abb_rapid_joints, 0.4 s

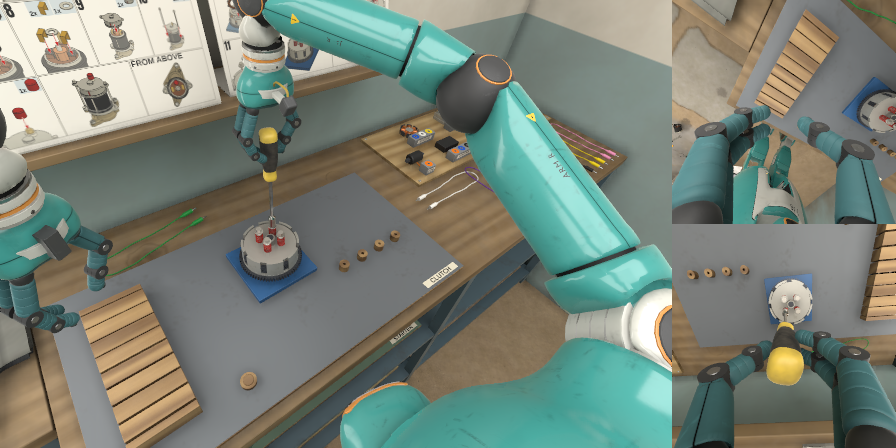R joints 122 40 -85 52 -70 100 130, 596 -121 314, -1 0 -100, 2 100 0, 23, tips 0 -20 145, 12 20 146, -12 19 146. L joints 100 64 -53 97 -79 110 -2, 479 208 292, 0 0 -100, 50 -87 0, 30, tips 0 24 145, 12 -23 147, -12 -23 147. Torso joints 455. Base. Camera 130 133 692, 50 -47 -73, -60 -79 9
T_ROB_R: MoveAbsJ [122.5,40.4,-85.1,52.0,-70.3,99.9,129.5], vmax, fine, tool0;
T_ROB_R: g_MoveTo 22.5;
T_ROB_R: Set_thumb [0.0,-20.2,145.0];
T_ROB_R: Set_index [11.5,20.1,146.4];
T_ROB_R: Set_middle [-11.5,18.9,146.3];
T_ROB_L: MoveAbsJ [99.8,64.4,-53.4,96.9,-78.7,109.6,-2.3], vmax, fine, tool0;
T_ROB_L: g_MoveTo 29.6;
T_ROB_L: Set_thumb [0.0,23.8,145.2];
T_ROB_L: Set_index [11.5,-22.8,146.6];
T_ROB_L: Set_middle [-11.5,-23.0,146.8];
Set_torso [454.7];
Set_base [0.0,0.0,0.0];

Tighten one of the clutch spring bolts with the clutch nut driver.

T_ROB_R: MoveAbsJ [123.6,40.7,-87.6,52.8,-68.4,98.9,164.5], vmax, fine, tool0;
T_ROB_R: g_MoveTo 7.6;
T_ROB_R: Set_thumb [0.0,-9.9,141.5];
T_ROB_R: Set_index [11.5,10.5,143.5];
T_ROB_R: Set_middle [-11.5,10.3,143.5];
T_ROB_L: g_MoveTo 29.5;
T_ROB_L: Set_thumb [0.0,23.9,145.2];
T_ROB_L: Set_index [11.5,-22.2,146.5];
